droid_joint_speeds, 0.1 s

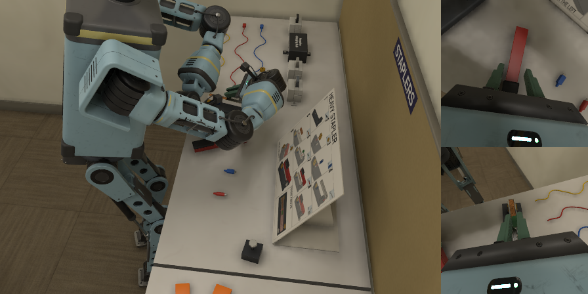R joints 68 5 -69 65 -74 83 -105, 380 99 87, -60 57 -55, 54 80 24, 12. L joints 92 -11 -118 108 -135 90 132, 301 -80 45, 51 2 -86, 4 -100 1, 43. Torso joints 484. Base. Camera 80 -1118 1087, 15 68 -72, 98 -21 0

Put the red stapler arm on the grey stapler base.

[-0.02, 0.01, 0.00, -0.03, 0.00, 0.00, -0.05, 0.94, -0.10, -0.02, -0.10, -0.17, -0.10, -0.11, -0.03, 0.61, 0.000, 0.000, 0.000, 0.00]
